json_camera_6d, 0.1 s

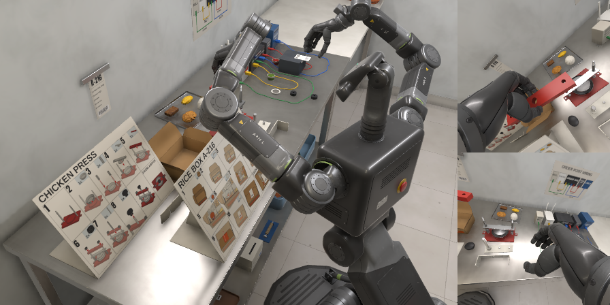R 320 -379 1516, -28 87 40, -66 -48 58, 46, tips 15 16 124, 21 77 125, 4 77 126, -13 78 122, -27 80 109. L 3 -265 1382, 0 77 64, 83 36 -43, 28, tips 15 -24 124, 21 -67 125, 4 -67 126, -12 -66 122, -28 -64 109. Base. Camera 1031, 0 -77 -64
{"right": {"position": [0.320, -0.379, 1.516], "rotation": [-0.696, 0.104, -0.710, -0.660, -0.482, 0.576], "gripper": 0.046, "thumb": [0.015, 0.016, 0.124], "index": [0.021, 0.077, 0.125], "middle": [0.004, 0.077, 0.126], "ring": [-0.013, 0.078, 0.122], "little": [-0.027, 0.080, 0.109]}, "left": {"position": [0.003, -0.265, 1.382], "rotation": [0.563, -0.529, 0.635, 0.827, 0.359, -0.433], "gripper": 0.028, "thumb": [0.015, -0.024, 0.124], "index": [0.021, -0.067, 0.125], "middle": [0.004, -0.067, 0.126], "ring": [-0.012, -0.066, 0.122], "little": [-0.028, -0.064, 0.109]}, "base": [0.000, 0.000, 0.000]}

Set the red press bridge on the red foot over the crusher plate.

{"right": {"position": [0.319, -0.379, 1.516], "rotation": [-0.696, 0.104, -0.710, -0.660, -0.482, 0.576], "gripper": 0.046, "thumb": [0.015, 0.016, 0.124], "index": [0.021, 0.077, 0.125], "middle": [0.004, 0.076, 0.126], "ring": [-0.013, 0.078, 0.122], "little": [-0.028, 0.080, 0.109]}, "left": {"position": [0.014, -0.275, 1.444], "rotation": [0.505, -0.556, 0.660, 0.863, 0.325, -0.387], "gripper": 0.013, "thumb": [0.015, -0.052, 0.115], "index": [0.021, -0.051, 0.121], "middle": [0.004, -0.059, 0.123], "ring": [-0.011, -0.060, 0.120], "little": [-0.028, -0.064, 0.109]}, "base": [0.000, 0.000, 0.000]}
